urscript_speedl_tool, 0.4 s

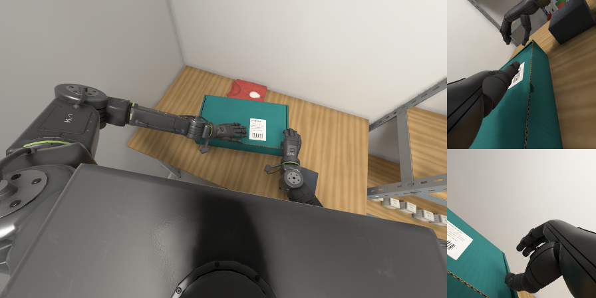R 258 564 302, 14 67 73, 13 -75 65, 36, tips 13 15 104, 17 64 105, 3 64 105, -11 64 102, -23 66 92. L 29 603 312, 24 97 11, -95 25 -20, 18, tips 46 -87 63, 22 -117 86, 2 -119 94, -15 -122 82, -33 -103 71. Base. Camera 1491, 0 91 41, 100 0 0

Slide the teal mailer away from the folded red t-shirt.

speedl(in_tool([-0.007, 0.034, -0.044, 0.00, 0.00, 0.00]), a=5) # right
rq_move(120) # right
set_thumb([0.000, -0.010, 0.000]) # right
set_index([0.000, 0.009, 0.000]) # right
set_middle([0.000, 0.007, 0.000]) # right
set_ring([0.000, 0.008, 0.000]) # right
set_little([0.000, 0.009, 0.000]) # right
speedl(in_tool([-0.069, 0.027, -0.059, 0.10, 0.14, -0.48]), a=5) # left
rq_move(177) # left
set_thumb([0.000, 0.000, 0.000]) # left
set_index([0.001, -0.004, -0.004]) # left
set_middle([0.002, -0.009, -0.009]) # left
set_ring([0.000, 0.000, 0.000]) # left
set_little([0.000, 0.000, 0.000]) # left
set_base([0.000, 0.000, 0.000])
